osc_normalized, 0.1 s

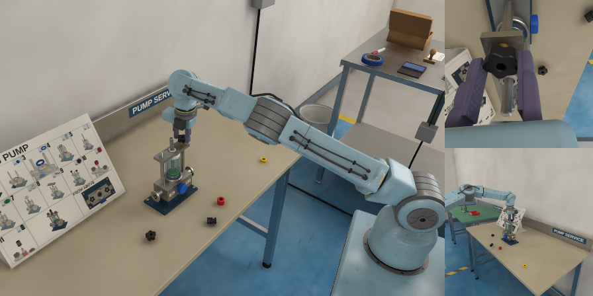R 737 -76 1014, 0 -3 -100, -100 5 0, 32. Base. Camera 220 840 1752, 32 -74 -59, -90 -42 5

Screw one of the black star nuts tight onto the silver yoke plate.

[0.007, 0.014, 0.000, 0.001, 0.000, -0.273, 0.29, 0.000, 0.000, 0.000]
